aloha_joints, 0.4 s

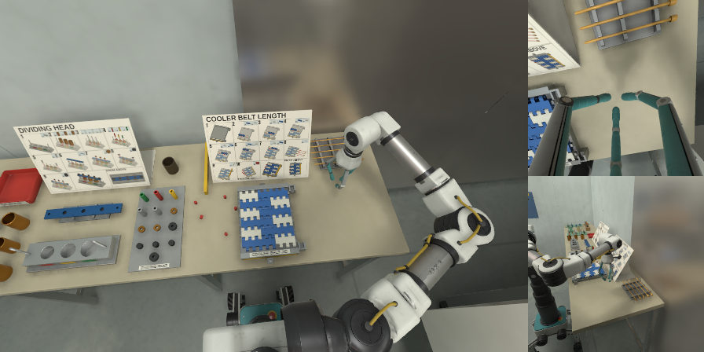R joints 84 65 -75 93 -93 98 -20, 519 -347 107, 0 0 -100, -67 -74 0, 23, tips 0 -18 200, 16 9 199, -15 9 199. Torso joints 365. Base. Head -6 60. Camera 68 -16 993, 49 -5 -87, -10 -99 0
[1.461, 1.129, -1.310, 1.630, -1.630, 1.706, -0.346, 0.13, 0.000, -0.018, 0.200, 0.016, 0.009, 0.199, -0.015, 0.009, 0.199, 0.365, 0.000, 0.000, 0.000, -0.100, 1.050]

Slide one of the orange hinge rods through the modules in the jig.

[1.451, 1.039, -1.303, 1.338, -1.687, 1.660, -0.132, 0.09, 0.000, -0.015, 0.200, 0.014, 0.008, 0.199, -0.013, 0.007, 0.199, 0.365, 0.000, 0.000, 0.000, -0.100, 1.050]
